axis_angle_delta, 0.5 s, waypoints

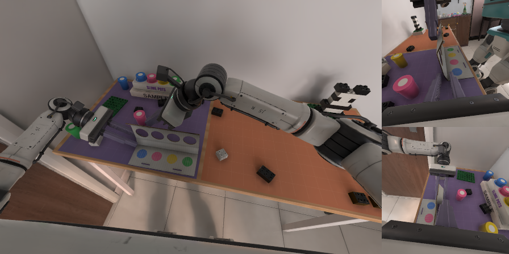R 449 171 130, 11 70 -71, 99 -16 0, 0. L 439 246 25, -8 -87 -49, -100 9 0, 26. Base. Camera 145 7 502, 62 6 -78, 10 -100 0

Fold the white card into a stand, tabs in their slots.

right position: 0.0 0.0 0.0
left position: -0.1 -0.5 -0.3; gripper: 0.0
base: 0.0 0.0 0.0
